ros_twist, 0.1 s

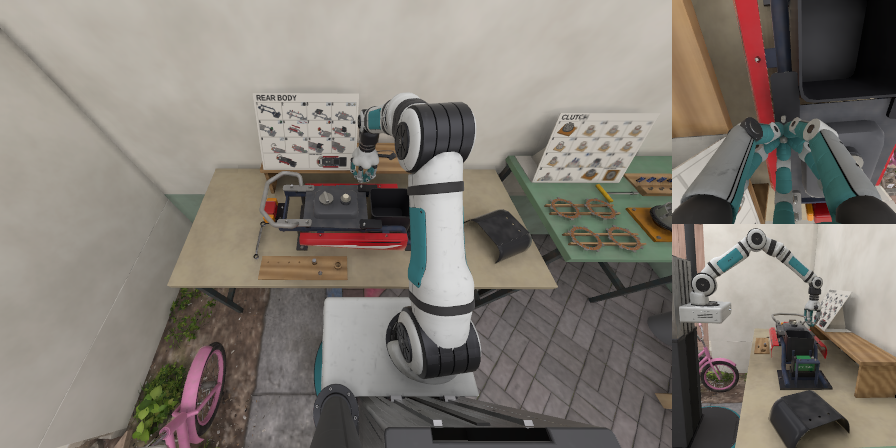R 678 78 231, 0 0 -100, -51 86 0, 7, tips 0 -13 146, 11 -5 146, 7 9 146, -7 9 146, -12 -4 146. Base. Head 0 57. Camera 13 187 906, 54 0 -84, 0 -100 0

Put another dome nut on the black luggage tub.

twist: {linear: {x: 0.001, y: 0.000, z: -0.046}, angular: {x: 0.00, y: 0.00, z: 0.00}}
gripper: {position: 0.000}
thumb: {thumb_x: 0.000, thumb_y: 0.000, thumb_z: 0.000}
index: {index_x: 0.000, index_y: 0.000, index_z: 0.000}
middle: {middle_x: 0.000, middle_y: 0.000, middle_z: 0.000}
ring: {ring_x: 0.000, ring_y: 0.000, ring_z: 0.000}
little: {little_x: 0.000, little_y: 0.000, little_z: 0.000}
cmd_vel: {linear: {x: 0.000, y: 0.000}, angular: {z: 0.00}}
head: {pan: 0.00, tilt: 0.00}
